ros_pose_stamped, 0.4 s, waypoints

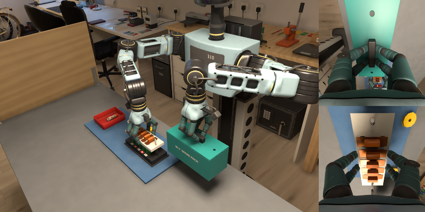R 488 0 87, 0 1 -100, -100 -2 0, 59, tips 18 -36 130, 19 39 131, -19 39 131, -19 -36 131. L 443 256 215, 0 -1 -100, 100 0 0, 9, tips 18 12 130, 19 -13 131, -19 -12 130, -19 12 130. Base. Camera 916 725 753, -49 -68 -53, -78 62 -8
right_pose: {position: {x: 0.4881, y: -0.0004, z: 0.0871}, orientation: {x: -0.716, y: 0.699, z: 0.004, w: 0.006}}
right_gripper: {position: 0.0585}
right_thumb: {thumb_x: 0.0181, thumb_y: -0.0357, thumb_z: 0.1301}
right_index: {index_x: 0.0186, index_y: 0.0391, index_z: 0.1308}
right_middle: {middle_x: -0.0186, middle_y: 0.0390, middle_z: 0.1310}
right_ring: {ring_x: -0.0186, ring_y: -0.0359, ring_z: 0.1310}
left_pose: {position: {x: 0.4431, y: 0.2559, z: 0.2153}, orientation: {x: 0.705, y: 0.709, z: -0.001, w: 0.004}}
left_gripper: {position: 0.0086}
left_thumb: {thumb_x: 0.0183, thumb_y: 0.0122, thumb_z: 0.1299}
left_index: {index_x: 0.0186, index_y: -0.0126, index_z: 0.1307}
left_middle: {middle_x: -0.0186, middle_y: -0.0124, middle_z: 0.1302}
left_ring: {ring_x: -0.0186, ring_y: 0.0124, ring_z: 0.1302}
base: {forward: 0.0000, left: 0.0000, turn_left: 0.000}

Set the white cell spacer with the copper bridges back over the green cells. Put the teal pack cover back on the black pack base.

right_pose: {position: {x: 0.4880, y: -0.0005, z: 0.0869}, orientation: {x: -0.715, y: 0.699, z: 0.007, w: 0.005}}
right_gripper: {position: 0.0443}
right_thumb: {thumb_x: 0.0191, thumb_y: 0.0011, thumb_z: 0.1168}
right_index: {index_x: 0.0196, index_y: -0.0178, index_z: 0.1029}
right_middle: {middle_x: -0.0176, middle_y: -0.0171, middle_z: 0.1040}
right_ring: {ring_x: -0.0176, ring_y: 0.0180, ring_z: 0.1030}
left_pose: {position: {x: 0.4430, y: 0.2556, z: 0.2450}, orientation: {x: 0.703, y: 0.712, z: -0.002, w: 0.001}}
left_gripper: {position: 0.0000}
left_thumb: {thumb_x: 0.0180, thumb_y: -0.0189, thumb_z: 0.1099}
left_index: {index_x: 0.0186, index_y: 0.0333, index_z: 0.0898}
left_middle: {middle_x: -0.0186, middle_y: 0.0316, middle_z: 0.0912}
left_ring: {ring_x: -0.0186, ring_y: -0.0323, ring_z: 0.0916}
base: {forward: 0.0001, left: 0.0006, turn_left: 0.000}
